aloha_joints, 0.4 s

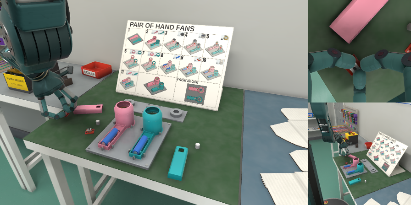R joints -88 15 63 -31 -56 -154, 176 369 21, 24 -27 -93, -40 -90 16, 11, tips 0 -15 136, 9 5 133, -13 8 136. Torso joints 808. Base. Camera -22 -266 422, 59 62 -51, 72 -69 0
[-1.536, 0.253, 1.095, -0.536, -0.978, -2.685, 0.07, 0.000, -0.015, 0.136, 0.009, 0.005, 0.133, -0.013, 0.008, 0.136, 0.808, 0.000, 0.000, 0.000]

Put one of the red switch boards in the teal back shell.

[-1.464, -0.046, 1.611, -0.632, -1.301, -2.324, 0.00, 0.000, -0.013, 0.135, 0.009, 0.005, 0.133, -0.009, 0.006, 0.134, 0.808, 0.000, 0.000, 0.000]
